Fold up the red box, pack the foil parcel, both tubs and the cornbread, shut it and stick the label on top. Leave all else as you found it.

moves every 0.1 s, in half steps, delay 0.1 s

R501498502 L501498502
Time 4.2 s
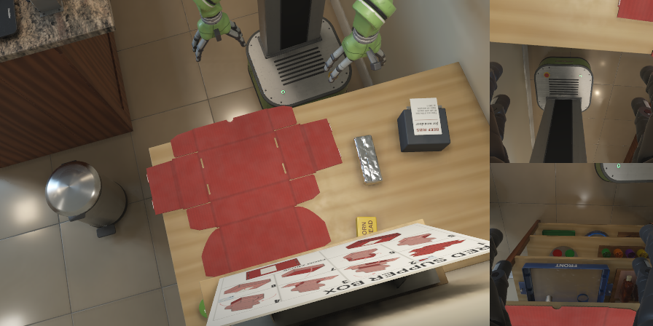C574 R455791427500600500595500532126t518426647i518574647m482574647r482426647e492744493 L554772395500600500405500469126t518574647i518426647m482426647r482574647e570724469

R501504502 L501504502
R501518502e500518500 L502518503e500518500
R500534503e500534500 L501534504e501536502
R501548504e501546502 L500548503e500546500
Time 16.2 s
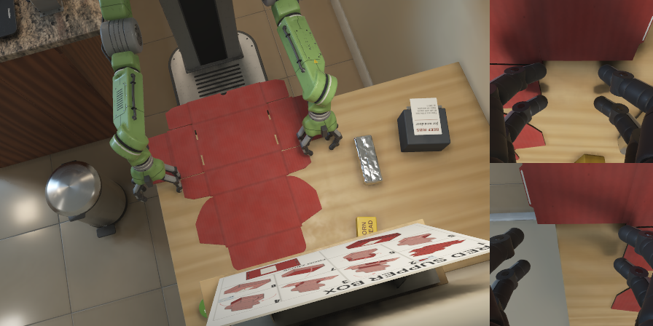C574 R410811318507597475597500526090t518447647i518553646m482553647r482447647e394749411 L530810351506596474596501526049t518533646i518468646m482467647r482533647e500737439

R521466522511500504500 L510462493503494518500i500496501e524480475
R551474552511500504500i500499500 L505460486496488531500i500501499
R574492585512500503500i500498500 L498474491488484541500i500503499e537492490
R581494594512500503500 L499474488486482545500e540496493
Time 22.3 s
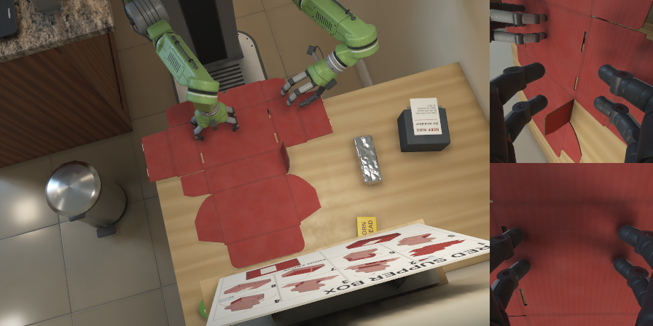C574 R452811366500600499596500527090t518447647i518553647m482553646r482447647e409753431 L512794384430564470559577525051t518533647i518467647m482467647r482533647e507751461

L488542607500536500500
L489552586502530499500
L491570552503520500500
Rr500501500 L490578520
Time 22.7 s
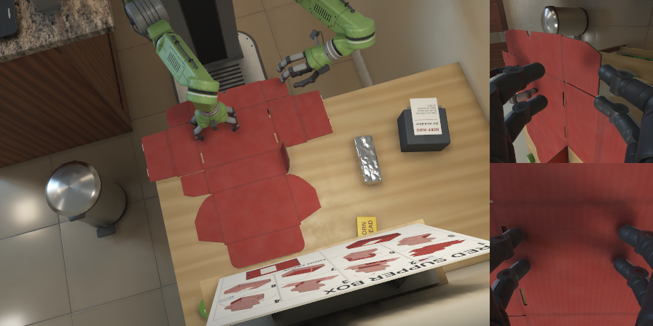C574 R452811366500600499596500527090t518447647i518553647m482553646r482447647e409753431 L509803405425564486563577511051t518533647i518467647m482467647r482533647e504752468

L470552497
L450514487
L449478488
L460456490
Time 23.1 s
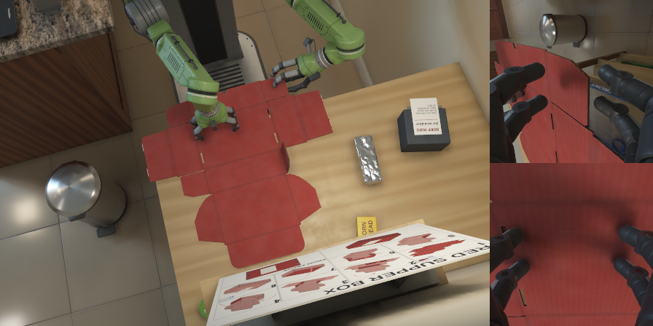C574 R452811366500600499596500527090t518447647i518553646m482553646r482447646e409753431 L503811405424564488563577510051t518533647i518467647m482467647r482533647e502757469

L468440491
L468434491
L459438488
L446450485r500498499
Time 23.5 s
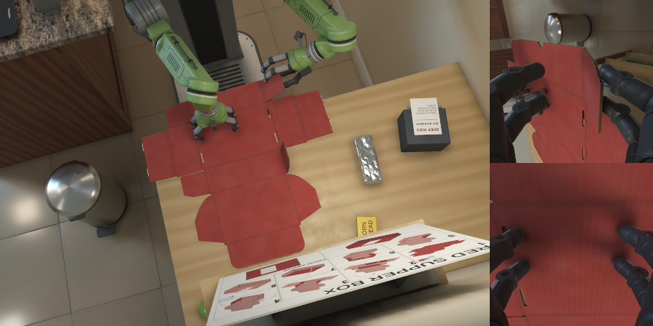C574 R452811366501600499596500527090t518447647i518553646m482553646r482447646e409753431 L496799403425565488564576510051t518533647i518467647m482467647r482535647e497753471

L434466482r500497499
Ri500500501 L427484480
L426506481r500496499
L431524482
